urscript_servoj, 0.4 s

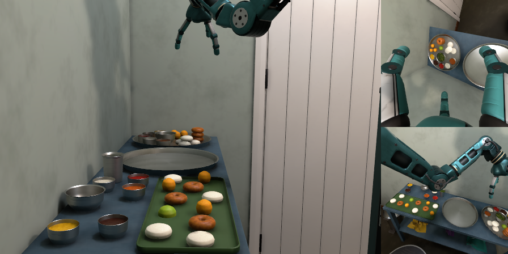R joints 42 41 85 -54 -81 -126, 420 -494 405, 0 -48 -88, 30 84 -46, 148, tips 0 -84 153, 73 42 153, -73 42 153. Torso joints 830. Base. Camera 343 953 323, 8 -99 -15, -100 -8 1
servoj([0.7338, 0.7206, 1.4756, -0.9443, -1.4134, -2.1990])
rq_move(0)
set_thumb([0.000, -0.084, 0.153])
set_index([0.073, 0.042, 0.153])
set_middle([-0.073, 0.042, 0.153])
set_torso([0.830])
set_base([0.000, 0.000, 0.0000])

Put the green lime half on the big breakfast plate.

servoj([0.7335, 0.7206, 1.4713, -0.9452, -1.4113, -2.1956])
set_torso([0.791])
set_base([0.000, 0.000, -0.0001])
